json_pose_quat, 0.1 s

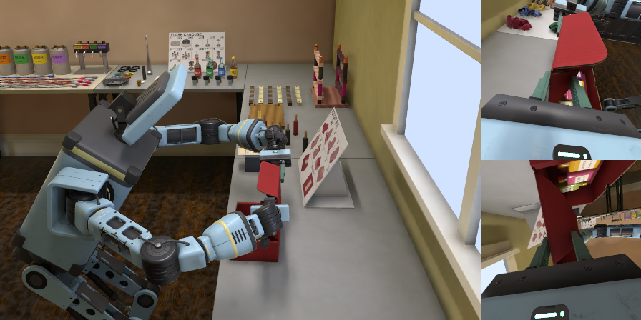R 619 -108 188, 4 93 -37, -100 1 -6, 41. L 627 95 190, 0 -93 -37, -100 3 -8, 38. Base. Camera 645 -1529 1010, -8 91 -42, 100 8 -2
{"right": {"position": [0.619, -0.108, 0.188], "rotation": [0.417, -0.595, 0.577, 0.373], "gripper": 0.041}, "left": {"position": [0.627, 0.095, 0.190], "rotation": [0.377, 0.561, -0.610, 0.413], "gripper": 0.038}, "base": [0.000, 0.000, 0.000]}

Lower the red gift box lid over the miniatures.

{"right": {"position": [0.601, -0.106, 0.182], "rotation": [0.459, -0.622, 0.545, 0.326], "gripper": 0.040}, "left": {"position": [0.608, 0.096, 0.184], "rotation": [0.331, 0.528, -0.636, 0.455], "gripper": 0.036}}
